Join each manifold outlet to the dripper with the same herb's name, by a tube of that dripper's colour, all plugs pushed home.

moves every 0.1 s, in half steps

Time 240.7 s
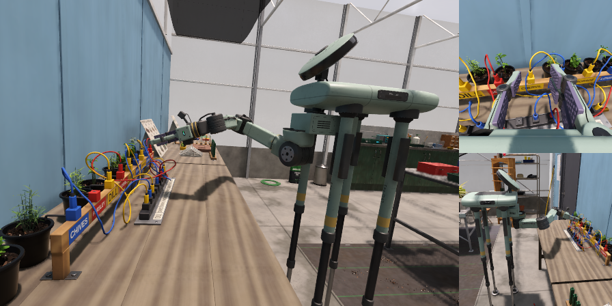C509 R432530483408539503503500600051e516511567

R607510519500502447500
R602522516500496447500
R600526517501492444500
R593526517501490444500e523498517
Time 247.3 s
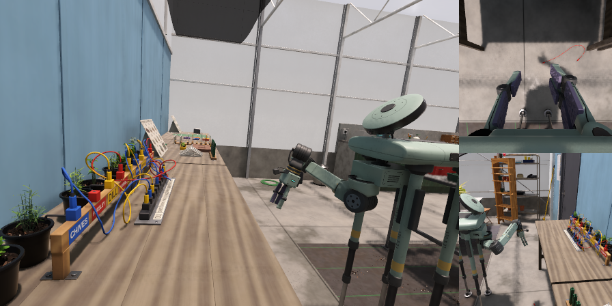C509 R561592501466594495488500599050e612559585

R500544500e500544500
R500544500e500544500
R500544500e500544500
R500548500e500546500
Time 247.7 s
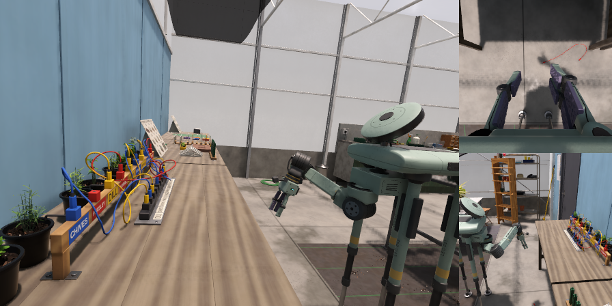C509 R561602501466594495488500599050e612569585

R500544500e500544500
R500544500e500544500
R500542500e500542500
R500542500e500542500
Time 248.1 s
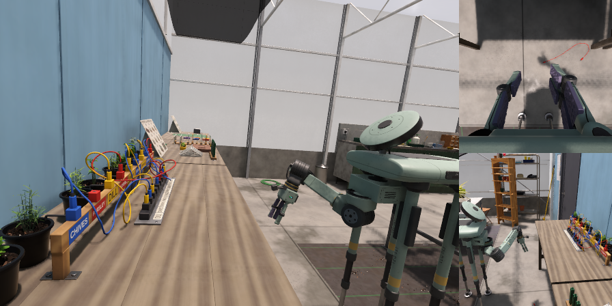C509 R561610501466594495488500599050e612578585

R500544500e500544500
R500544500e500544500
R500542500e500544500
R500542500e500544500
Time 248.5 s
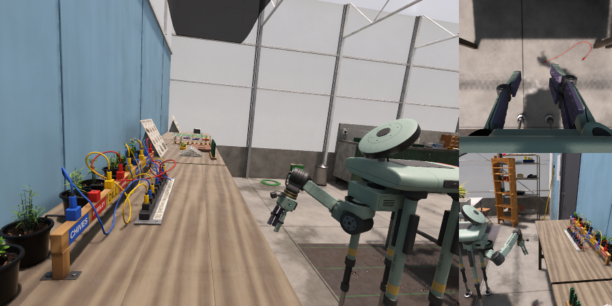C509 R561619501466594495488500599050e612587585

R500542500e500544500
R500546500e500544500
R500544500e500544500
R500546500e500546500
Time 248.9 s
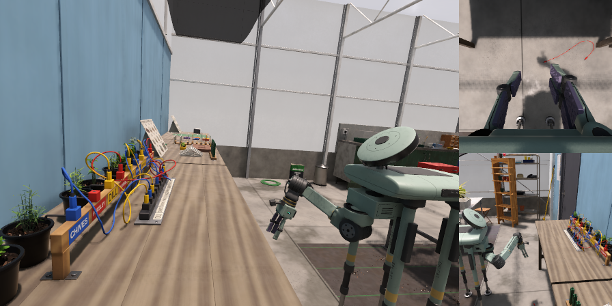C509 R561628501466594495488500599050e612596585

R500544500e500544500
R500540500e500542500
R500536500e502538499
R500528500e501532497
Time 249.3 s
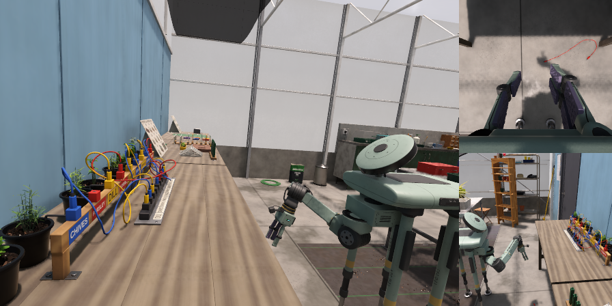C509 R561637501466594495488500599051e612604585

R500518500e500524500
R500512500
R500506500
hold
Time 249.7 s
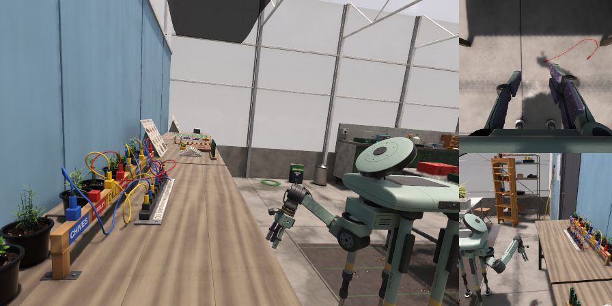C509 R561639501466594495488500599050e612607585

hold
hold
R495528504501510496470
R488558509500520489500
R482594515500532483500e485520495
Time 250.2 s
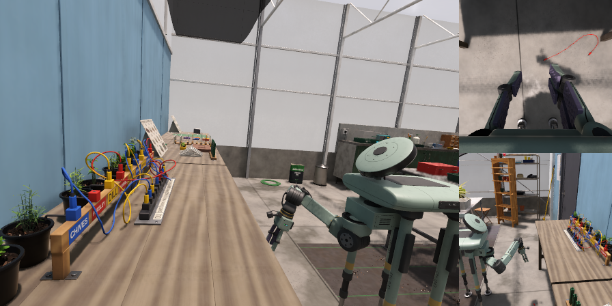C509 R560644502469595498494501600045e611609585

R479614518500542481500e483526493
R476628521500546481500e479538495
R475630520498546482500e478548497
R476632521496548484500e477558496
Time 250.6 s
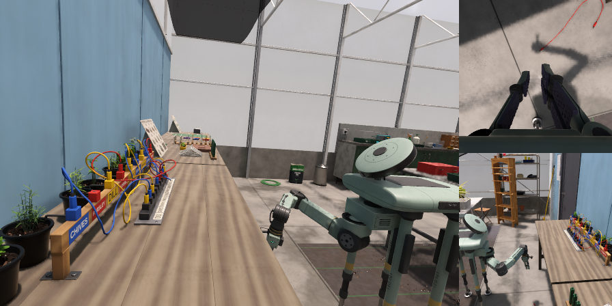C509 R555669506483598504525500597020e607616584

R475634520495548485500e483564500
R475632520493546488500e487568500
R475634520494544489500e489572498
R476630517495542491500
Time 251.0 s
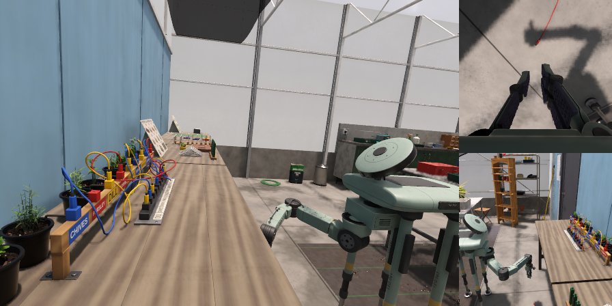C509 R550697511494600504555500583020e603630583

R476634517493542492500
R477634519494538494500e501578496
R477632519494536496500e501574491
R476634517495532498500e502576487
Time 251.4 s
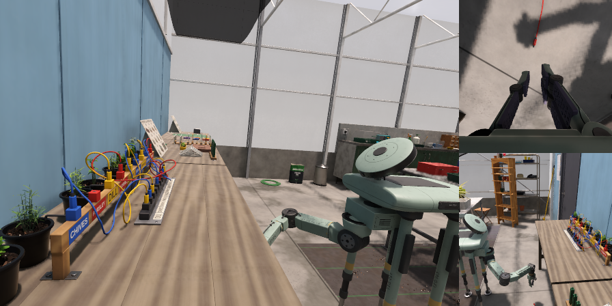C509 R546724514501600500576499565020e603646582

R478632514496530499500e503574484
R478632514498526501500e501572478
R479630514498520501500e501572474
R483630512498514501500e502570470
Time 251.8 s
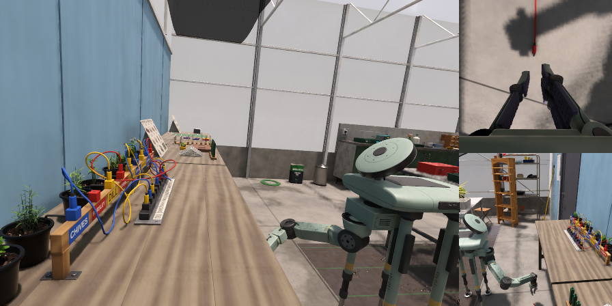C509 R541752518502600498587499550020e603662577

R488628509499510503500e500568466
R493604505501506502500
R494576502
R496538501
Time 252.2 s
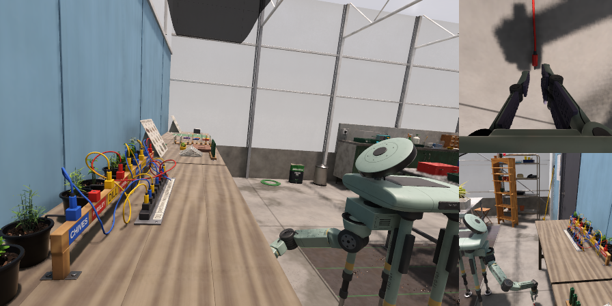C509 R540772519502600498589499545020e602673571

R498514501
hold
hold
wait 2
R498498501
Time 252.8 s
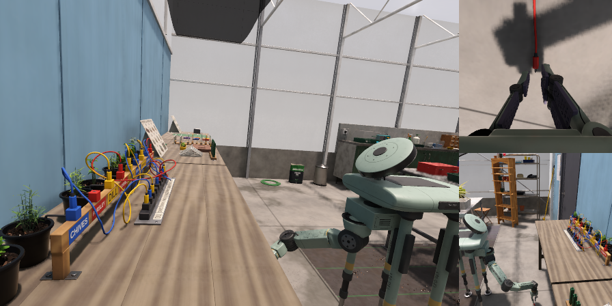C509 R540776519501600498589500545021e603674570

hold
hold
hold
R490532519
R481560537500502500500
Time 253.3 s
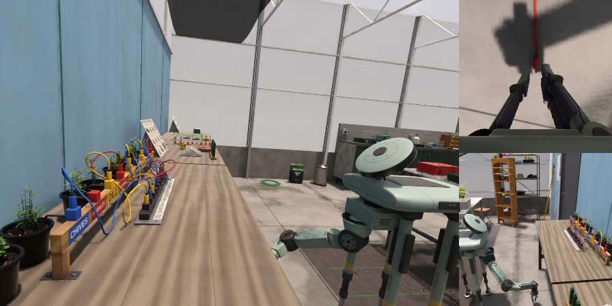C509 R539777520501600498589500545020e602675570

R486564533
R494540513
R499522503
R500514500
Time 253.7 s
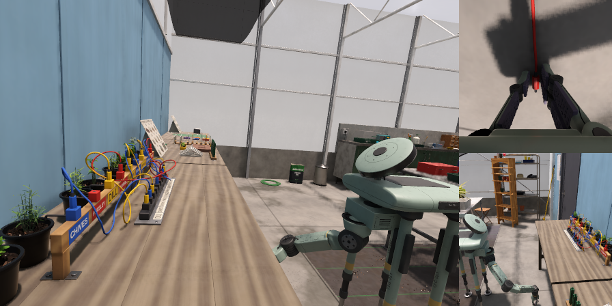C509 R537786524502600498590500544020e603680566

hold
hold
hold
R500500500500500500480
hold
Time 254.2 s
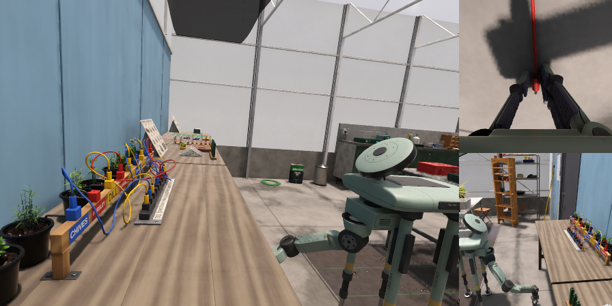C509 R537788524501600498590500545020e603680566

hold
hold
hold
hold
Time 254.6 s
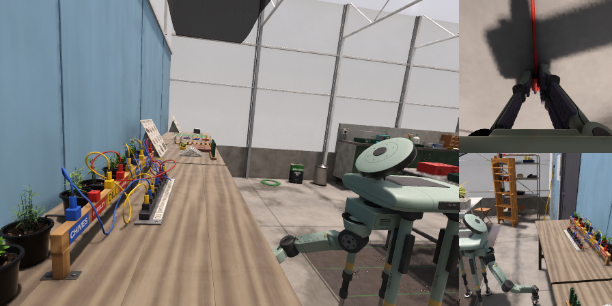C509 R537788524501600498590500544013e603680566

hold
hold
hold
hold
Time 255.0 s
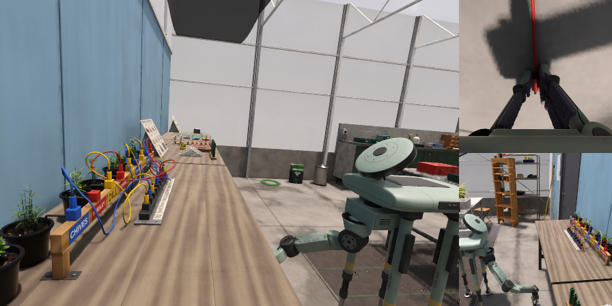C509 R537788524501600498590500544012e603680566

R507474508e504480522
R513444519501502502500e511464543
R520410533503504501500e523446564
R524388538503506501500e530436570
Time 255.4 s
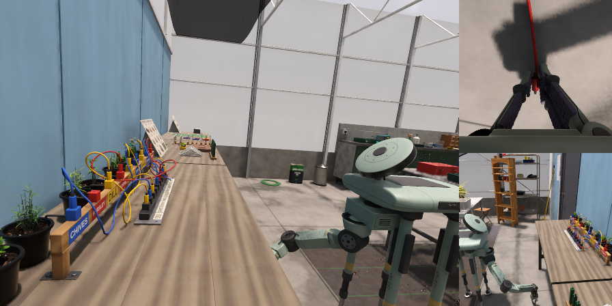C509 R539778527500600499590500543012e605674573

R526372544505508502500e531426569
R526368544507508502500e533422562
R524368542509508501500e529422551
R521368541511508502500e526420544
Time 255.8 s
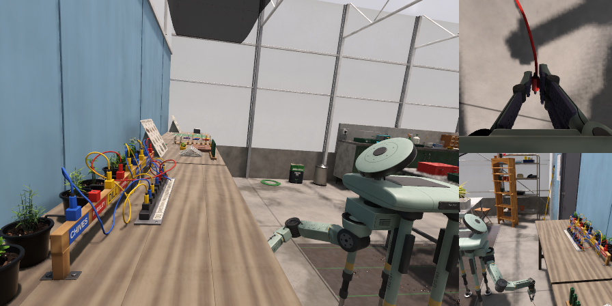C509 R545751536498600503592501538012e613658587

R519368542511508502500e526420537
R519366542514508503500e527416533
R518364543514506503500e527416527
R517366541514504503500e525412521
